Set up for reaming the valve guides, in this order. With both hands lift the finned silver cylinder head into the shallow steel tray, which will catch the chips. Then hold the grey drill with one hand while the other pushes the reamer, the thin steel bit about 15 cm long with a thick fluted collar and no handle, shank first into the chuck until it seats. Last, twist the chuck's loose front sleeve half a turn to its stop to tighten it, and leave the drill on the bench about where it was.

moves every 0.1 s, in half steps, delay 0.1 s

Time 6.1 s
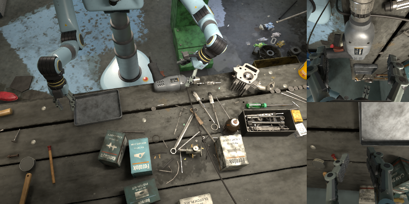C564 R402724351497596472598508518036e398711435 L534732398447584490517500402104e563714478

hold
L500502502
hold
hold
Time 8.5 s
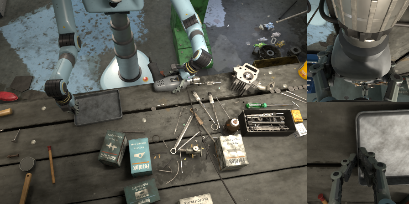C564 R400750358500600500598500519004e395714435 L522751397446584491517500401081e549727478

L500500500500498500490
L498500500500500500490
hold
hold
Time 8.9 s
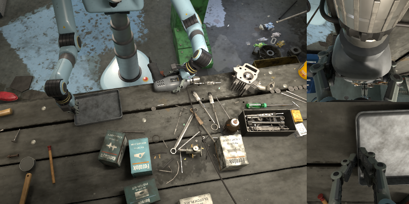C564 R400750358500600500598500519003e395714435 L522751397446584490518500402080e550727479

hold
hold
hold
hold
hold
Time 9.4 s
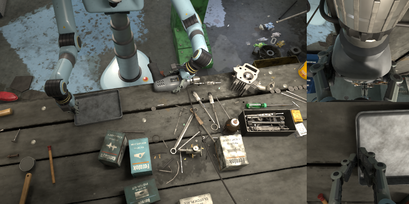C564 R400750358500600500598500519003e395714435 L522751397446584490518499402080e550727479

hold
R491496498500506500500 L485486495500502500500
R480496494500512500500 L466476487500504500500
R471498492500516498500 L437474476500506500500
R468500493500520498500 L417482468500506500500
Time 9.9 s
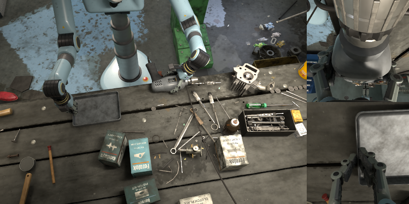C564 R398750357500600500599500514003e393714434 L518750395447584491516499401080e547728477

R467498491500522500500 L411478463500506502500
R469496491500524500500 L412478465500508502500
R473496492500524500500 L412484465500508502500
R478498493498524500500 L410488466500506502500
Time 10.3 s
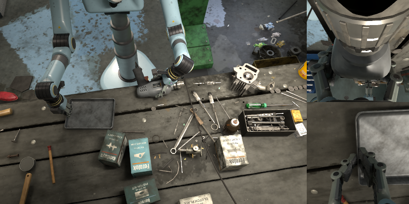C564 R391750354501600500600500495004e388712432 L496748386446584495509500400080e522731463

R484498493498524500500 L410488468500506500500
R488496493500524500500 L412488467500508500500
R494496493500522500500 L412490465499508502500
R499498494500522500500 L412490465499506502490
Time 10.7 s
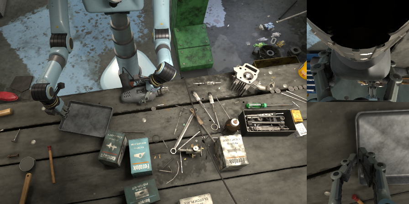C564 R388749352500600500598500479004e386711431 L479748379446584498504500400080e508729456

R501498498500520500500 L415490469500506500500
R501496498500518500500 L419492470500506500500
R503498497500514500500 L432498475500504502500
R504498499500512500500 L451504483500504502500
